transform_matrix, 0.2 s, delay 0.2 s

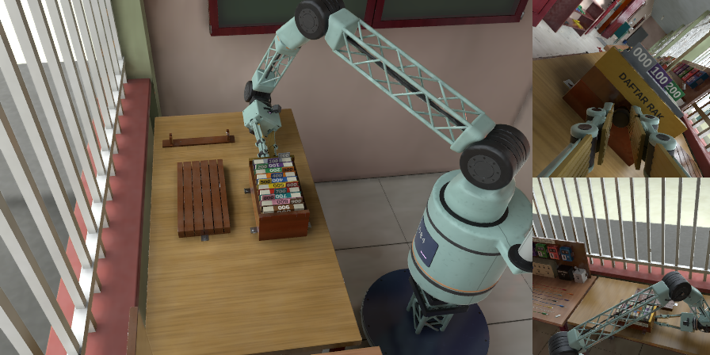R 591 -338 59, -1 98 -18, 77 12 63, 22. Base. Camera 798 876 1156, -12 -71 -69, -99 14 2
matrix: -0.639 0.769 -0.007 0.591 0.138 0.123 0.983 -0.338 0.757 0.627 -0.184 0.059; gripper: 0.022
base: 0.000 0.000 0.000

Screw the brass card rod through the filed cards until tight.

matrix: -0.645 0.765 -0.004 0.591 0.135 0.119 0.984 -0.339 0.753 0.633 -0.180 0.060; gripper: 0.033
